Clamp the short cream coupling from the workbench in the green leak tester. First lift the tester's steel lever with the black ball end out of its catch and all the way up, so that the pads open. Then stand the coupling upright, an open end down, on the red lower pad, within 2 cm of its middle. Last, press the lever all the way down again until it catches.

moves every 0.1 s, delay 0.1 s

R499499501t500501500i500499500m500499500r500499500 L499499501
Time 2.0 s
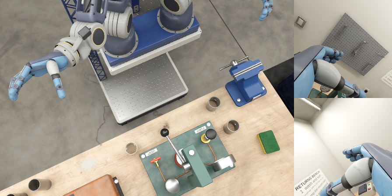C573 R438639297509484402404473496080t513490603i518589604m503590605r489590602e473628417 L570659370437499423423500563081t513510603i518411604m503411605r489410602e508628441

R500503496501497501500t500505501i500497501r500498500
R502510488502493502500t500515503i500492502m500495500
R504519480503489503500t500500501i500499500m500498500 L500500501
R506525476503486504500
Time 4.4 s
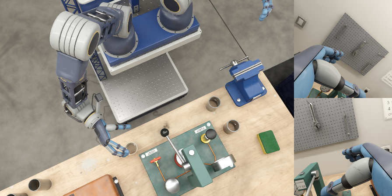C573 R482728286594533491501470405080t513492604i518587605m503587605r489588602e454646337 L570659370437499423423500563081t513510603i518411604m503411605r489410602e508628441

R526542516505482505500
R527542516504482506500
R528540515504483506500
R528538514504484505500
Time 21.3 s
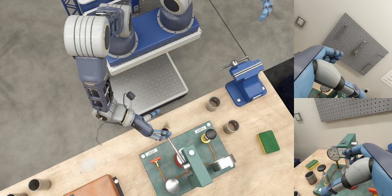C573 R510738302583547531539490409080t513493604i518587605m503586605r486582604e462646337 L570659370437499423423500563081t513510603i518411604m503411605r489410602e508629441

R469485498
R478489499
R489494500r501500500
R496497501
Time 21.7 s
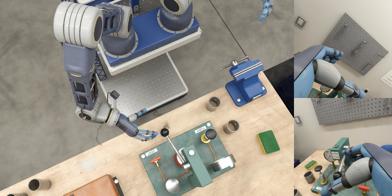C573 R499732301583547531539491408080t513493604i518587605m503586605r489587602e457642342 L570659370437499423423500563081t513510603i518411604m503411605r489410602e508629441

hold
hold
hold
hold
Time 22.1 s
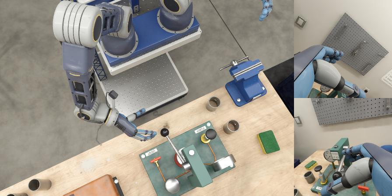C573 R498732301583547531539491408080t513493604i518587605m503586605r490587602e456642343 L570659370437499423423500563081t513510603i518411604m503411605r489410602e508629441

hold
hold
hold
hold
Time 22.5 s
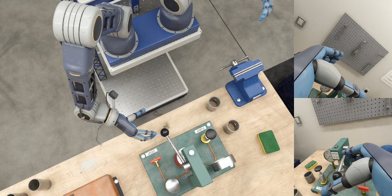C573 R498732301583547531539491409080t513493604i518587605m503586605r490587602e456642343 L570659370437499423423500563081t513510603i518411604m503411605r489410602e508629441

done
